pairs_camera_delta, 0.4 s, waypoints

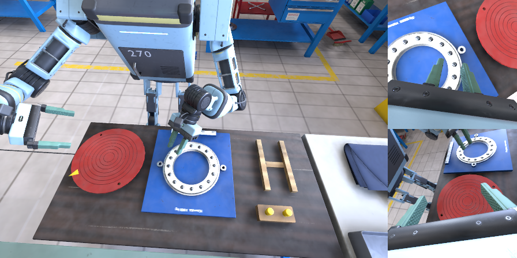R -399 -2 547, 78 12 61, 25 84 -49, 110. L -71 70 648, -40 83 38, -74 -54 40, 36. Base. Camera 670, 2 -57 -82

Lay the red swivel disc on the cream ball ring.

R: position x=-48 y=+116 z=+41 rotation rx=-11.6 ry=-23.1 rz=-2.9 | L: position x=-104 y=-46 z=+45 rotation rx=+6.7 ry=+7.9 rz=+2.8 | base forward=+0 left=+0 turn_left=+0.0
